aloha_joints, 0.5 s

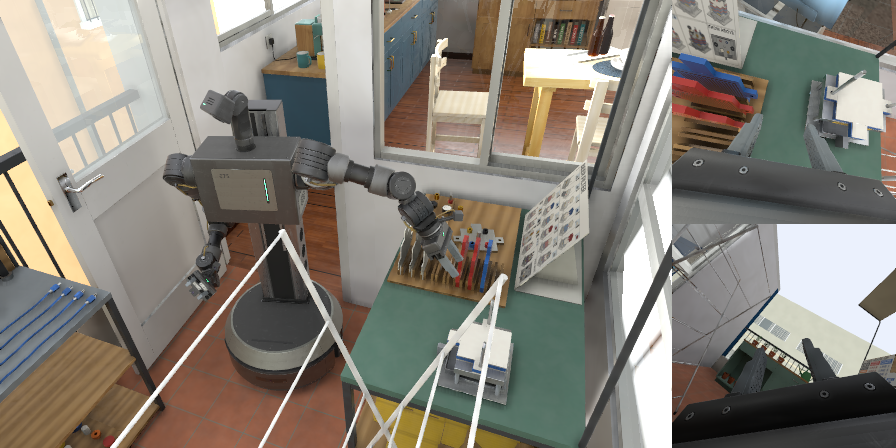R joints -33 -4 0 108 -21 47 116, 344 -174 712, 81 19 56, -31 -67 68, 50. L joints 127 4 104 105 35 8 45, 422 702 959, 14 57 -81, 97 -23 0, 58. Torso joints 552. Base. Camera 1454 572 1862, -79 -16 -59, -15 99 -6
[2.217, 0.061, 1.820, 1.832, 0.603, 0.136, 0.789, 0.53, -0.581, -0.062, 0.001, 1.889, -0.371, 0.824, 2.017, 0.46, 0.552, 0.000, 0.000, 0.000]

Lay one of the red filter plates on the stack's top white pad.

[2.442, 0.393, 1.743, 1.538, 0.793, 0.624, 0.666, 0.53, -0.580, -0.063, 0.001, 1.888, -0.370, 0.823, 2.018, 0.46, 0.552, 0.000, 0.000, 0.000]
